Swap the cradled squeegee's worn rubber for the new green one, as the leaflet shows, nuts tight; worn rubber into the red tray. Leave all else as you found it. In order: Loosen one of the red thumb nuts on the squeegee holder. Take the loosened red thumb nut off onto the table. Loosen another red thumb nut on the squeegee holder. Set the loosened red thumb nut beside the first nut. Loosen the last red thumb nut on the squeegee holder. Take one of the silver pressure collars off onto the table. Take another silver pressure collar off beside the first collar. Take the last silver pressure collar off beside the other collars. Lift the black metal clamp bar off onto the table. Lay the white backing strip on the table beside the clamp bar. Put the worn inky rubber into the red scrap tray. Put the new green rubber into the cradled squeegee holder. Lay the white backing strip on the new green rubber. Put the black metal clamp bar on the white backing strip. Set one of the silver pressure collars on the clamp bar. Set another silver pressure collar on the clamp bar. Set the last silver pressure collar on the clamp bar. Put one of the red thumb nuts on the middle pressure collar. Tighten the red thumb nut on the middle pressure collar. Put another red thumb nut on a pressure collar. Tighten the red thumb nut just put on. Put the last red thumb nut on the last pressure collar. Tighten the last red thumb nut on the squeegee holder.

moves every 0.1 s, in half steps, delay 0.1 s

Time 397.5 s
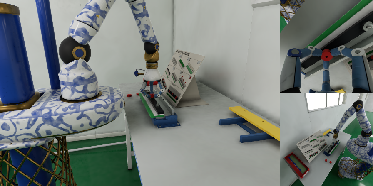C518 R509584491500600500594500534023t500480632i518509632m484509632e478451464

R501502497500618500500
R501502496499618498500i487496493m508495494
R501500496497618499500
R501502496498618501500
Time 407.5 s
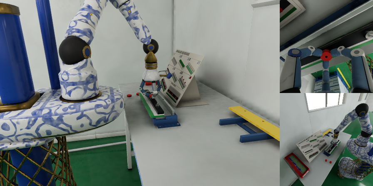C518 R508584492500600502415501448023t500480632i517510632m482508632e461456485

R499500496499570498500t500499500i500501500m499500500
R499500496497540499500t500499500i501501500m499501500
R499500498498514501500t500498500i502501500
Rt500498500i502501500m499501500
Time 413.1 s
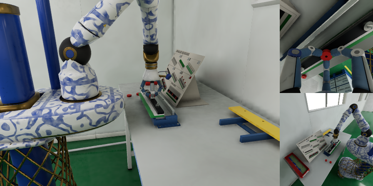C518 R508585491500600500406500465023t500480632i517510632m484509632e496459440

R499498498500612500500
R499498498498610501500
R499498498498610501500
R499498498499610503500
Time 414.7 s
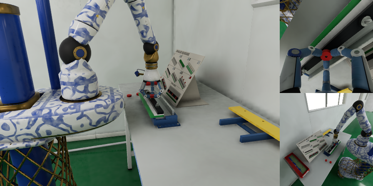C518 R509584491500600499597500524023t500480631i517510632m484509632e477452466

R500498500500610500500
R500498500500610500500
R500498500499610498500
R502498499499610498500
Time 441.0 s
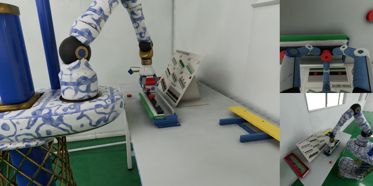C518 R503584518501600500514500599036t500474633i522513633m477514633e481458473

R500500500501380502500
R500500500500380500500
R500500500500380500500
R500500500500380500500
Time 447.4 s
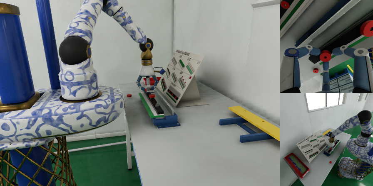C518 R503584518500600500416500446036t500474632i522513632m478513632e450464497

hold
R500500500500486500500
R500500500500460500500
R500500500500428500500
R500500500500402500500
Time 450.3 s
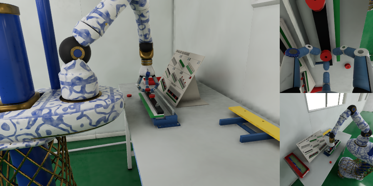C518 R503584518501600499403501526036t500474633i522513632m478513633e492462464

R500500500500382500500
R500500500500382500500
R498500501500380500500t500505500i496497500m505498500
R500498500500380500500
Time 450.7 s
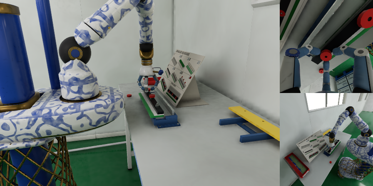C518 R503584518501600499418500442036t500474633i522513632m478513633e499467458

R500498500500392500500t500505500i496497500m505497500
R500500500500414500500t500504500i498499500m504497500
R498500501500444500500t500498500i501500500m504497500
R499500498500474500500t500500498i497498498m503499498
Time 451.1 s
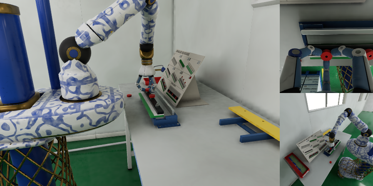C518 R503584518500600499477499403026t500479634i519511633m483509633e504471455

Rt500504496i493495495m506498495
Rt500504497i493496496
Rt500504498i493496496m507498496
R500498500501514502500t500506497i490494494m510496494
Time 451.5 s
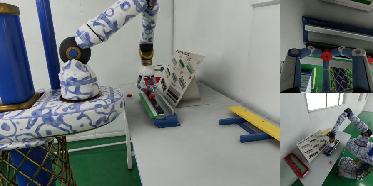C518 R503584518500600499483499401024t500479631i518511632m483508632e504471454

R500498500501536502500m511495494
R500498500500562500500i489494493m511495493
R500498500500588500500t500507496
R500500500500602500500t500508495i487493492m512494491
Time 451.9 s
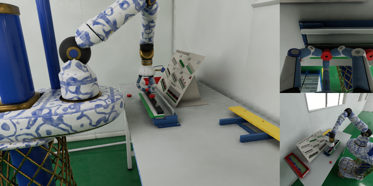C518 R503584518500600500452500412024t500479632i518510632m484508632e501468457

R502500499500606500500t500509495i485492491m514493490
R499500498500606500500t500510494i485492490m515492489
R499498498498606501500i485492490
R499498498498606501500
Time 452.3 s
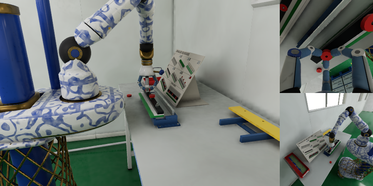C518 R503584518500600500404500472023t500479632i517510632m483508632e495464462

R499500498498608501500
R499500498500608500500
R499498498500606500500
R497498499500606500500
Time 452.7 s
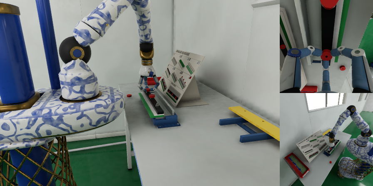C518 R503584518500600500412500548023t500479632i517510632m483508632e489460467

R497500499498606501500
R497500499498606501500
R499498498500606500500
R499498498500606500500
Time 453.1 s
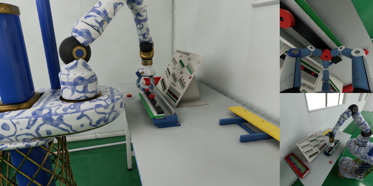C518 R504584518500600500472500596023t500479632i517510632m483508632e483459471

R497498499500606500500
R498498501500606500500
R498498501500608500500
R498498501500608500500
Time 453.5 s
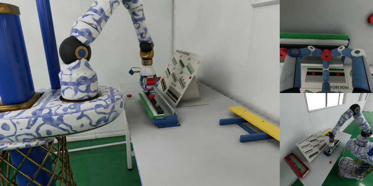C518 R504584518500600500548500588023t500479632i517510632m483508632e477458476

R498498501500606500500
R498498501499606498500
R500498500499606498500
R501498502499606498500
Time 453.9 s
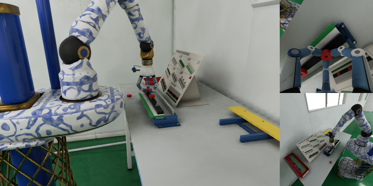C518 R503584518500600499596500528023t500479632i517510632m483508632e471457481

R501498502499606498500
R500498500501606497500
R500498500502606499500
R502498499500606500500
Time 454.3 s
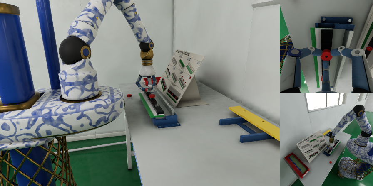C518 R503584518500600500588500452023t500479632i517510632m484508632e466458485

R502498499500606500500
R502500499499608498500
R501500497499608498500
R501498497499606498500i484494490
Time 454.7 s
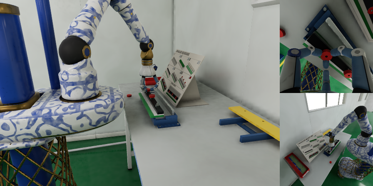C518 R503584518499600500528500404023t500479632i518509632m484509632e460460490

R503498497500606500500
R501500497500608500500i481497489m512489489
R499500498500608500500
R499500498499590498500i481501490m511485489
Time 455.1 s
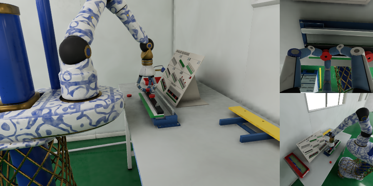C518 R503584519499600501453500412024t500479632i519505632m486513632e454462494

R501500497499556498500
R501500497500530500500i484499491m509482488
R500500500500494500500
Ri485499492m508480488
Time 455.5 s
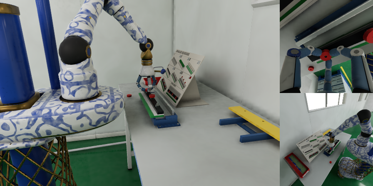C518 R503584519499600501425500434023t500478632i516508631m487514632e452463496

hold
R500500500
Rt500512493i487498492m508480488
Rt500509495i491498495m509488491
R500500500500504500500t500503499i497499499m502496498
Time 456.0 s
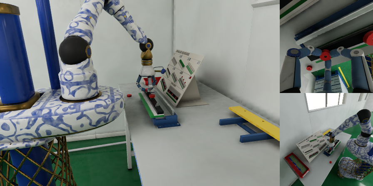C518 R503584518499600501430500429023t500478632i515510631m486513632e452463495

R500500500500506500500t500499500i501500500m499500500
R500500500500508500500t500498500m498501500
R500500500500508500500t500498500i501501500
R500498500500506500500t500498500i502502500m497501500
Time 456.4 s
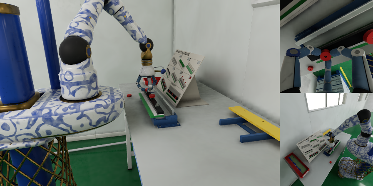C518 R503584519499600501427500432027t500476632i517510631m485515632e452463496

R500496500t500494500i506504500m493502500
R500486500500498500500i507504500m492501500
R499474503500486500500t500497500i505503501m493500500
R488462513500456500500
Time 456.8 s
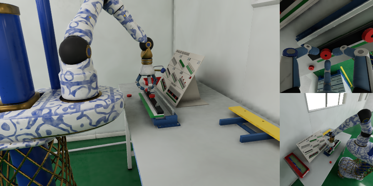C518 R503581519499600501429500430040t500471632i523514632m478516632e451461494

R477460525500426500500m498499500
R468472535500410500500i501500500
R465490538500406500500
R466498537500406500500i501500500m499500500
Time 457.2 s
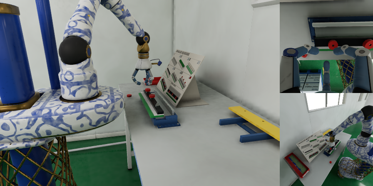C518 R497576525500600501482501402041t500471632i524514632m476515632e450457490

R468500537500406500500
R470500534500404500500
R470500534500404500500
R470500534500404500500
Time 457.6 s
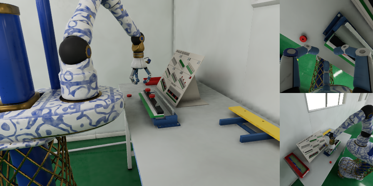C518 R490576533500600500550500413042t500471632i525514632m475515632e451457489

R471500531500404500500
R471502531500404500500
R473504531500406500500
R472510529500406500500
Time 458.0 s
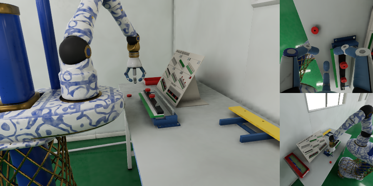C518 R484576539500600500594500467042t500471632i525514632m475515632e453457490

R472516529501404502500
R473522526499404503500
R478528527500404500500
R480536522500406500500
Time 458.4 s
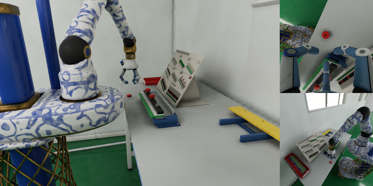C518 R478581545500600500593500536042t500471632i525514632m475515632e457461492

R483544519501406502500
R487552511501406502500
R494556506502414499500
R495546504502436499500
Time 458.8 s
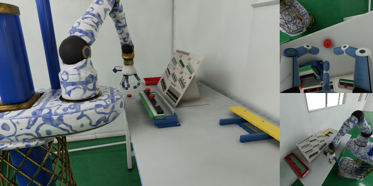C518 R476592548500600500550500587042t500471632i525514632m475515632e464468496

R498532501501460502500
R500514500
R500504500500496500500
hold
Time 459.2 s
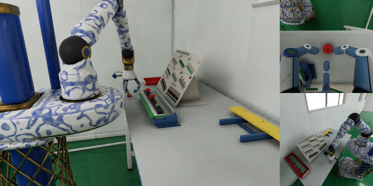C518 R475596548500600500533500594042t500471632i525514632m475515632e466471497

hold
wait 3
R502498499
hold
hold
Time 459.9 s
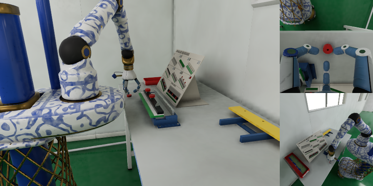C518 R476596548500600500534500594042t500471632i525514632m475515632e466471497

R498500501
R496506501
R492514503
R493520505
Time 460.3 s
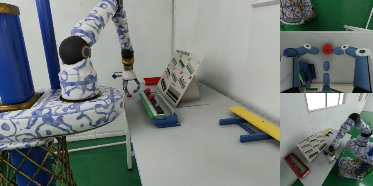C518 R475597548500600500534500594042t500471632i525514632m475515632e466472498

R494524502t500503500i498499500m502499500
R496522501t500506500i496498500m504498500
R498518501m504498500
R500510500t500504500i496498500m504497500
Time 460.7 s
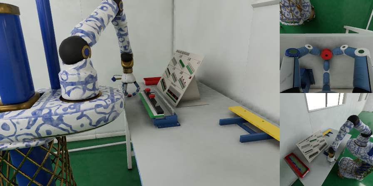C518 R474602549500600500534500594034t500476632i522513632m478513632e466475500

Ri496498500m504497500
Rt500502500i496498500m504497500
R500500500t500503500i496498500m504498500
Rt500503500i496497500m504498500
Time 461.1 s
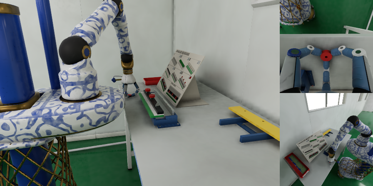C518 R474602549500600500534500594026t500479633i518510633m482510633e466475501

Rt500500499i498499499m502499499
R500498500t500503497i494497496m506497496
R500488500500498500500t500506496i490495493m510495493
R500470500500494500500t500507496i490494493m510494493
R500444500500482500500
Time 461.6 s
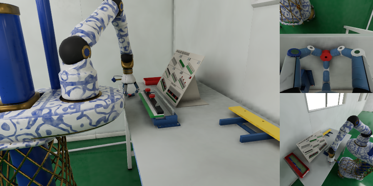C518 R474600549500600500533500594024t500479632i517510632m483509632e466473499

R501420497500466500500i491495494
R504402492500450500500
R509398482500440500500
R520410459500430500500
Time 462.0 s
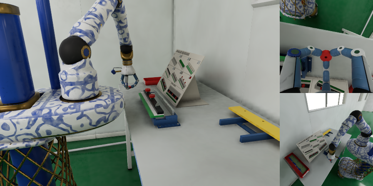C518 R475583548500600501505499600024t500479632i517509631m483509631e467462489

R532428434498422501500e516446424
R542456413498416501500
R544480402498412501500
R547494397498410501500
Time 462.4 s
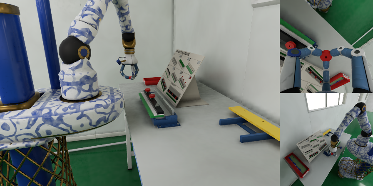C518 R481570533500600501450499586024t500479632i517509631m483509631e471451472

R547498397497408499500
R547500399497406499500
R545500399498406501500
R547500399498408501500
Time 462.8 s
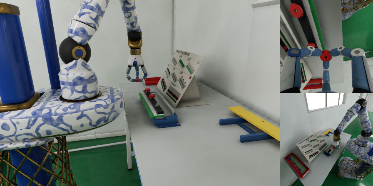C518 R491570512500600501407500535024t500479632i517509631m483509631e476447456

R547500397500410500500
R545500397499412498500
R547498399499416498500
R547498399497424499500
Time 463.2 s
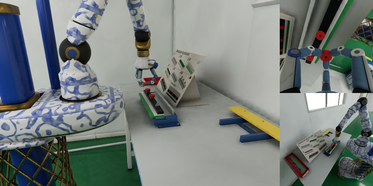C518 R501570490500600501404501471024t500479632i517509631m483509631e478445440

R545500399498432501500
R543500404498442501500e508508421
R539502417499454498500e513516415
R525510445499470498500e518520436
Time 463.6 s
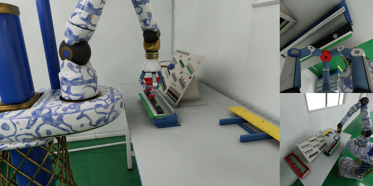C518 R511570470499600500428500431024t500479632i517509631m483509631e480447422

R512516473499482498500e520520466
R504512492e513512489
R501504497e504504501
Re499500504
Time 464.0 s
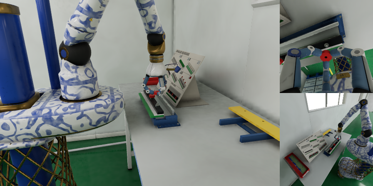C518 R513572464500600500436500423024t500479632i517509631m483509631e483450418

hold
hold
R500502500
R500506500e510508492
